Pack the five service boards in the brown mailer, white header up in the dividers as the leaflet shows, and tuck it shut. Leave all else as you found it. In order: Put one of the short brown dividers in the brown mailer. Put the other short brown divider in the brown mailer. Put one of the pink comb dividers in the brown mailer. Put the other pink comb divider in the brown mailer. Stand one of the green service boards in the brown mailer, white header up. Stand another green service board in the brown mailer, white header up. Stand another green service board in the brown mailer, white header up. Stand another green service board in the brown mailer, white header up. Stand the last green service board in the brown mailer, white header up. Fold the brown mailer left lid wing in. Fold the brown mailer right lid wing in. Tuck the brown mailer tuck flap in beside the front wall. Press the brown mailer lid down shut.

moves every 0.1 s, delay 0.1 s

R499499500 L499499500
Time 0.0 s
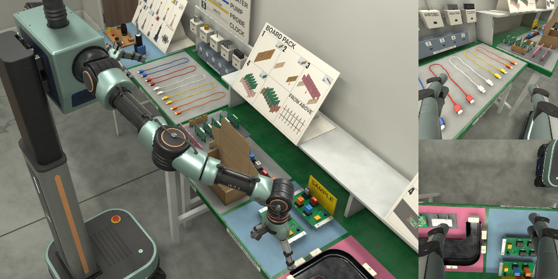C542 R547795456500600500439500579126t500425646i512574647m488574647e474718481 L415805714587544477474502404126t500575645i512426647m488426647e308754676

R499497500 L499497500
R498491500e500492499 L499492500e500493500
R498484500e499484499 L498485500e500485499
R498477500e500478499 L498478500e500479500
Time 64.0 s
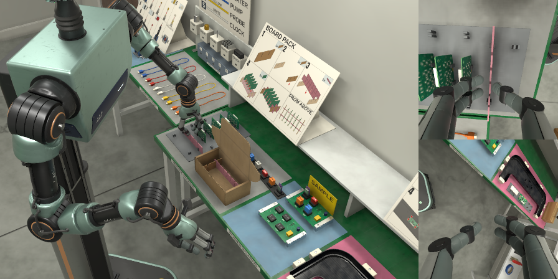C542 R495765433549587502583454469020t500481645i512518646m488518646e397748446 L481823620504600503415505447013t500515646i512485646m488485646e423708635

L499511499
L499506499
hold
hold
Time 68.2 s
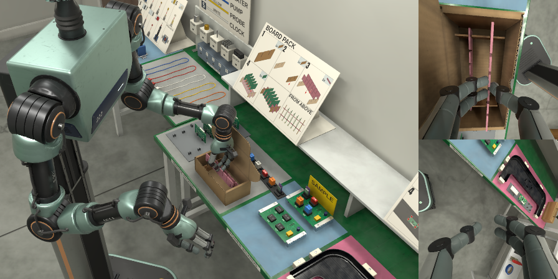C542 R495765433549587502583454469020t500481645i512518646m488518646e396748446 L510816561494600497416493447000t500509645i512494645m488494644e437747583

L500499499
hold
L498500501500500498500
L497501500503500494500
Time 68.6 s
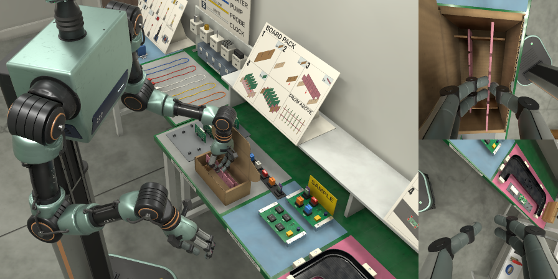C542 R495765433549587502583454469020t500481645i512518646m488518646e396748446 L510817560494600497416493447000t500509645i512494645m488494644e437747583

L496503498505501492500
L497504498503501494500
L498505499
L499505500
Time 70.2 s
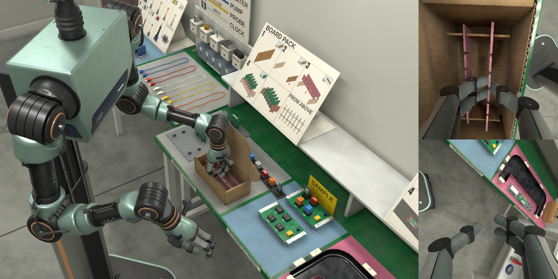C542 R495765433549587502583454469020t500481645i512518646m488518646e396748446 L509824560503600501415503448000t500509645i512494645m488494644e433747579

Lt500491496i500498502m500504499
Lt500504499i500493502m500493502
Li500492502m500492502
Lt500504499i500494501m500492502
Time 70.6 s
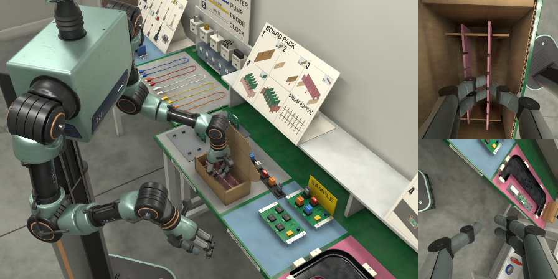C542 R495765433549587502583454469020t500481645i512518646m488518646e396748446 L509824560503600501415503448002t500510645i512490646m488491646e433747579

Lt500507500i500499500m500498501
Lt500504501i500503500m500502500
Lm500504499
Lt500500501i500503500m500503500
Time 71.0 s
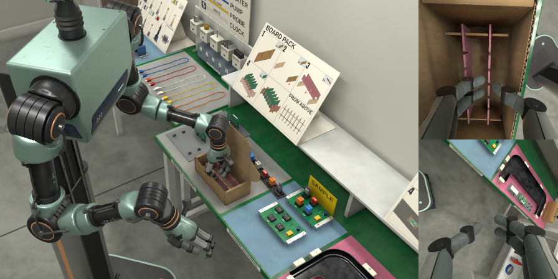C542 R495765433549587502583454469020t500481645i512518646m488518646e396748446 L509824560503600501415503448011t500516645i512488647m488488647e433747579

Lm500502500
hold
hold
L499487500
L498476501
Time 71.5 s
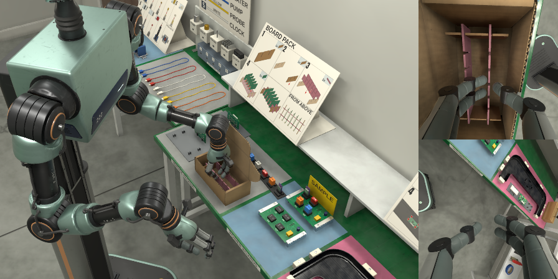C542 R495765433549587502583454469020t500481645i512518646m488518646e396748446 L509824560503600501415503448009t500516646i512490647m488490647e433747579

L492473506501500501500
L484476511
L474478518502499501500
L467479525503500501500
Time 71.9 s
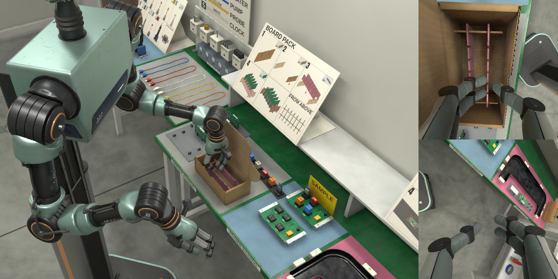C542 R495765433549587502583454469020t500481645i512518646m488518646e396748446 L507815562502600502415503448009t500516646i512490647m488490647e429746584

L468480532504500502500
L473479537505500502500
L482480542505499502500
L490481544504499503500
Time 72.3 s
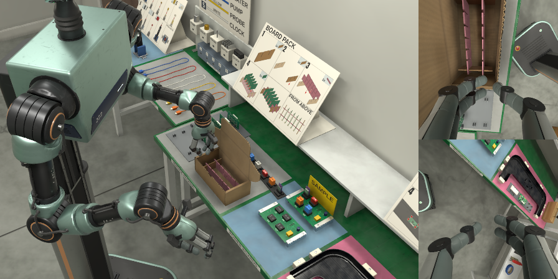C542 R495765433549587502583454469020t500481645i512518646m488518646e396748446 L493805576501600508415505448009t500516646i512490647m488490647e420739601

L496481547505500503500
L500482548505500503500
L502483547505499503500
L504484545505499502500
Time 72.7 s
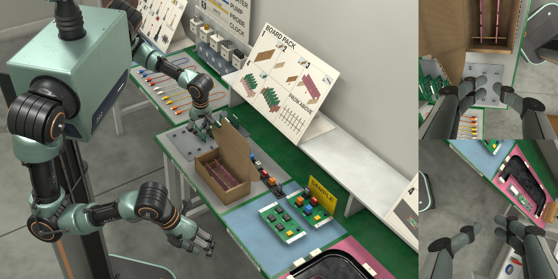C542 R495765433549587502583454469020t500481645i512518646m488518646e396748446 L491797596497599515415505447009t500516646i512490647m488490647e428719628

L506486545505500502500
L508489544505500502500
L510493544505500502500
L513497544505500502500
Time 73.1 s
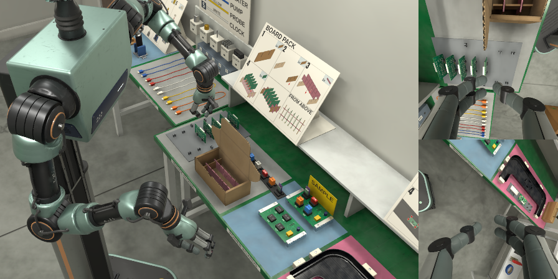C542 R495765433549587502583454469020t500481645i512518646m488518646e396748446 L494792615493597522415506447009t500516646i512490647m488490647e445692643

L515503542505500502500
L514509535504500501500
L512514529503500501500
L515520525504500501500
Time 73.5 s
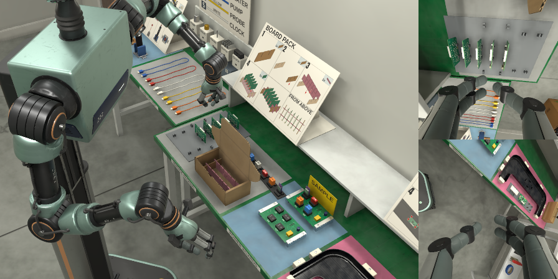C542 R496765433549587502583454469020t500481645i512518646m488518646e396748446 L501794633491596528415507447009t500516646i512490647m488490647e447690643

L519530523505500501500
L521535519504500502500
L520535517504500502500
L516532513504500501500
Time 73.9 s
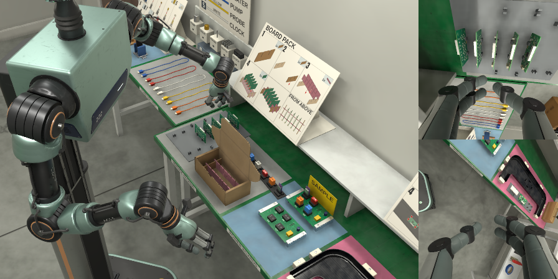C542 R495765433549587502583454469020t500481645i512518646m488518646e396748446 L508805644488594532416507447009t500516646i512490647m488490647e444715631

L510527508
L505518504
hold
hold
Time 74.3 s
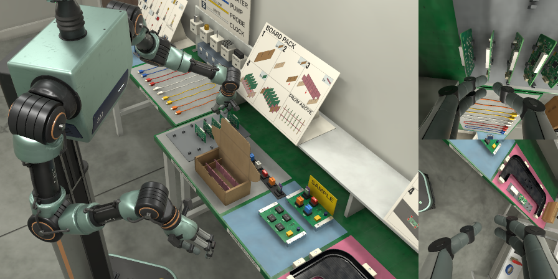C542 R496765433549587502583454469020t500481645i512518646m488518646e396748446 L513817648486593535416508447009t500516646i512490647m488490647e451727619

L499499499
hold
Lt500498500i500497500m500497500
L500502499501500500500t500499500i500496500m500495500
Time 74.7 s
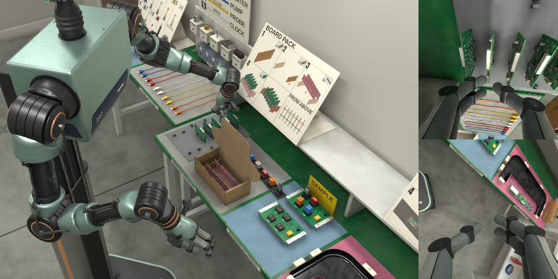C542 R495765433549587502583454469020t500481645i512518646m488518646e396748446 L513817648487593535416508447009t500516646i512490647m488490647e451727619

L499507499i500496500
L499512498t500501500
L499514499500500500500m500499500
L499512499
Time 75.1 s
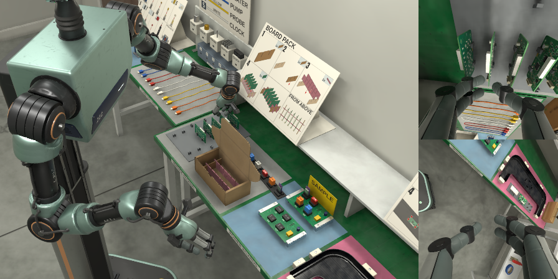C542 R496765433549587502583454469020t500481645i512518646m488518646e396748446 L514820648487592536416509447011t500515645i512486647m488486647e452729616

L500507499
L499503499
hold
hold
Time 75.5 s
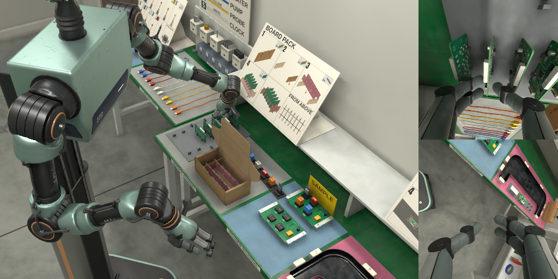C542 R496765433549587502583454469020t500481645i512518646m488518646e396748446 L514825648487592536416508447013t500516646i512486647m488486647e454731613

hold
Lt500495500i500506500m500505500
hold
Lt500495500i500506500m500505500
Lt500495500i500506500m500505500
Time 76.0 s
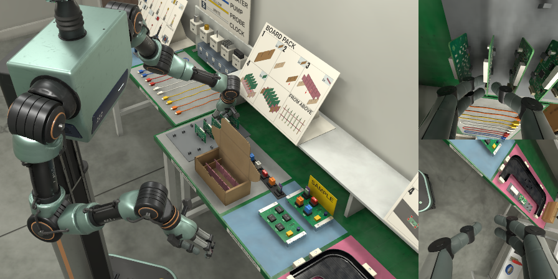C542 R495765433549587502583454469020t500481645i512518646m488518646e396748446 L514825648487592536416508447006t500512646i512489647m488489647e454731613

Lt500495500i500505500m500505500
Lt500497500i500501500m500503500
Lt500495497i500504497m500503498
Lt500491495i500508496m500507497
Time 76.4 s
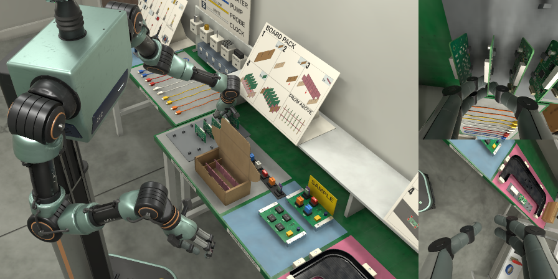C542 R495765433549587502583454469020t500481645i512518646m488518646e396748446 L514825648487592536416508447000t500509646i512493648m488492647e454731613

L499497500t500488493i500511494m500509495
L499490499i500510496
L498481498500501500500i500510496m500509496
L494473494500505500500t500489495
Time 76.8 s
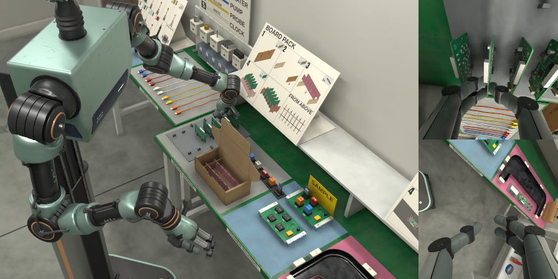C542 R496765433549587502583454469020t500481645i512518646m488518646e396748446 L514823648487592536416509447000t500507645i512494646m488493646e453730614

L489468488500509500500
L484463482500514500500
L481459476500519499500
L479459472499522500500
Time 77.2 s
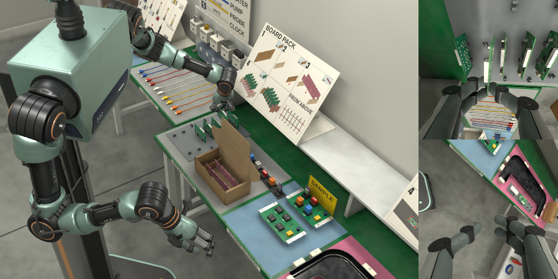C542 R496765433549587502583454469020t500481645i512518646m488518646e396748446 L511812645491592537411509456000t500507645i512494647m488493646e443722625

L479461468499523500500
L481469464499523500500
L482476460499524500500
L484484458499524500500
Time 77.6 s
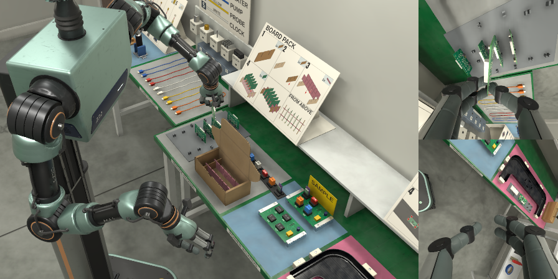C542 R495765433549587502583454469020t500481645i512518646m488518646e396748446 L502795630506592538401510491000t500508645i512494647m488493646e441697641

L485489456499524500500
L487494456499523500500
L489498456499524499500
L492502456500524499500
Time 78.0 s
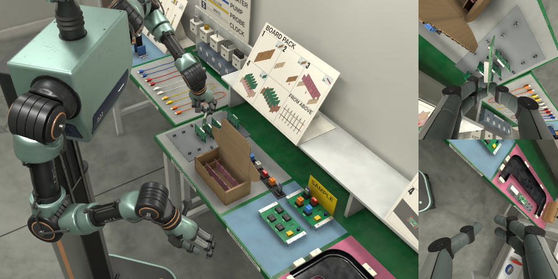C542 R496765433549587502583454469020t500481645i512518646m488518646e397748446 L496790612519593533404510526000t500508645i512494647m488493646e437696642

L495505457500523499500
L501508456500522499500
L508511458500522499500
L519517463500523500500
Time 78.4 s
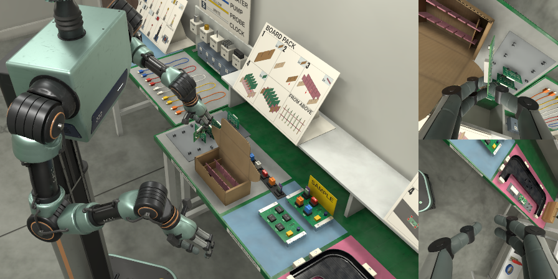C542 R495765433549587502583454469020t500481645i512518646m488518646e397748446 L495792593530592524418512557000t500508645i512494647m488493646e415719624

L530523469500523500500
L533528478499521499500
L530532484499518499500
L519532491500512499500
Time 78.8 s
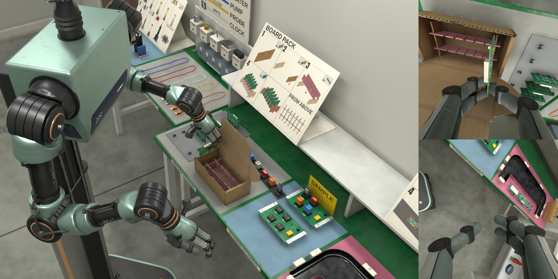C542 R495765433549587502583454469020t500481645i512518646m488518646e397748446 L504800580535592515438512577000t500508645i512494647m488493646e413735604

L507528496
L499518499500501500500
L497508500
hold
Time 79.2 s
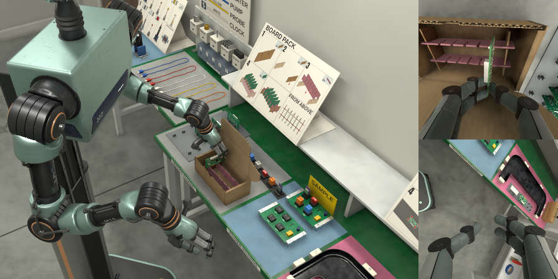C542 R496765433549587502583454469020t500481645i512518646m488518646e397748446 L511814577537592509449512585000t500508645i512494647m488493646e416740596

L499499501
hold
hold
hold
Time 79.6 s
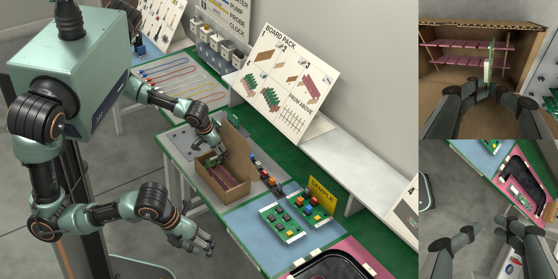C542 R495765433549587502583454469020t500481645i512518646m488518646e397748446 L511814577538592509449512585000t500508645i512494647m488493646e416740596

L499499500499499499500
L500500500
L500501500499498499500
L500501500499498499500
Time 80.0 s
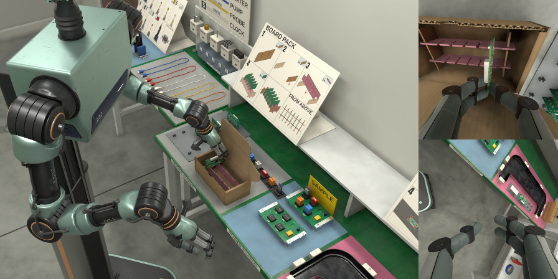C542 R495765433549587502583454469020t500481645i512518646m488518646e397748446 L511814577538592509449513585000t500508645i512494647m488493646e416740597

L499500499500498499500
L499500499500498499500
L499500500
L499502500
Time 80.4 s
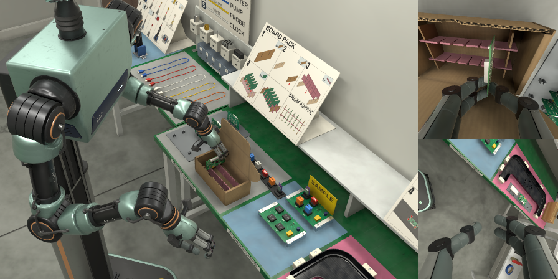C542 R495765433549587502583454469020t500481645i512518646m488518646e397748446 L511815577539592509446514583000t500508645i512494647m488493646e416740595

L499503500
L499504500
L499505500
L499505500
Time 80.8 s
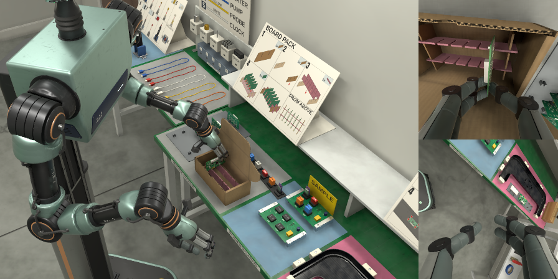C542 R495765433549587502583454469020t500481645i512518646m488518646e397748446 L511817577539592509446514583000t500508645i512494647m488493646e416740595

L500505500
L499505500
L499504500
L499504500
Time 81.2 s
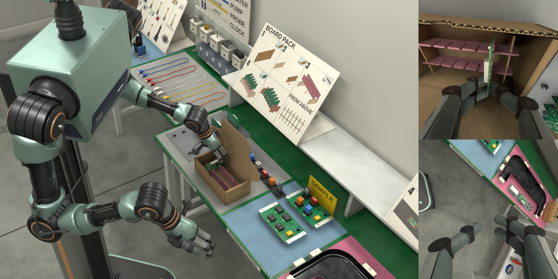C542 R495765433549587502583454469020t500481645i512518646m488518646e397748446 L511819577539592509446514583000t500508645i512494647m488493646e416741594

L499505501
L498505501
L498505501
L499504500
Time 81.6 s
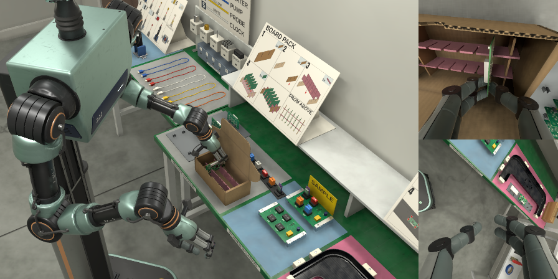C542 R495765433549587502583454469020t500481645i512518646m488518646e397748446 L511821577539592509446515583000t500508645i512494647m488493646e416741593

hold
hold
Lt500490496
Lt500495498i500504498m500504498
Lt500501500i500499500m500499500
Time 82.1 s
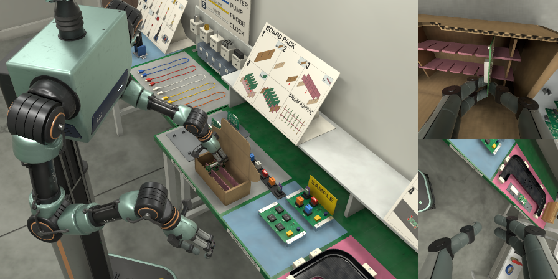C542 R495765433549587502583454469020t500481645i512518646m488518646e397748446 L511822577539592509446515583000t500508645i512494647m488493646e416741593

Lt500502500i500498500m500498500
Lt500502500i500498500m500498500
hold
hold
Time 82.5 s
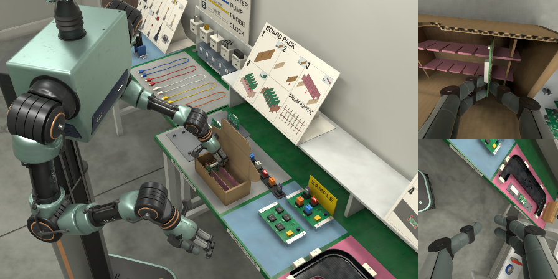C542 R495765433549587502583454469020t500481645i512518646m488518646e397748446 L511822577539592509446515583001t500510645i512492647m488491646e416741593

L499492500i500498500
L499482501i500498500m500499500
L494477504500497500500t500501500
L486477509500492500500
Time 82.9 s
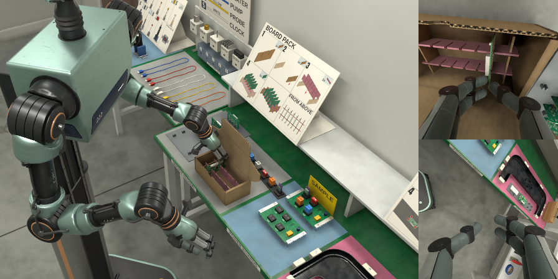C542 R495765433549587502583454469020t500481645i512518646m488518646e397748446 L511818577539592510446514583003t500510645i512490647m488490646e416741594

L476478516500486501500
L468479523500481501500
L465480528501476501500
L466481532501472502500
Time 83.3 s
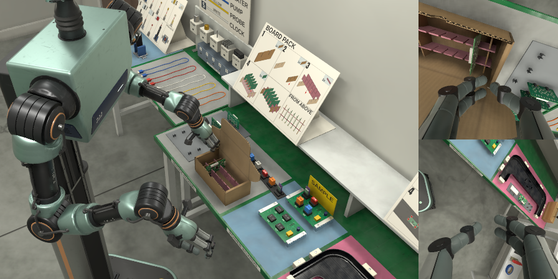C542 R495765433549587502583454469020t500481645i512518646m488518646e397748446 L500808586535592518428514568004t500511645i512490647m488490646e410735603

L473486536500471502500
L480491541500470502500
L490496545501470503500
L498500547501469503500
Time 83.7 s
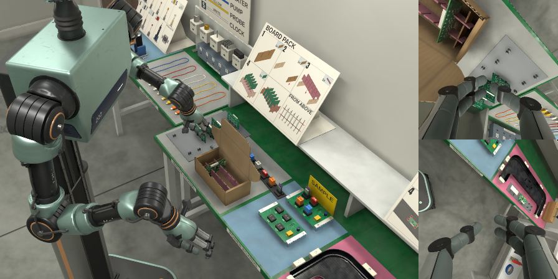C542 R495765433549587502583454469020t500481645i512518646m488518646e396748446 L489803602521593531406511532004t500511645i512490647m488490646e411723619

L506505546500470502500
L511508546500470502500
L517510545501470502500
L523513543501471502500
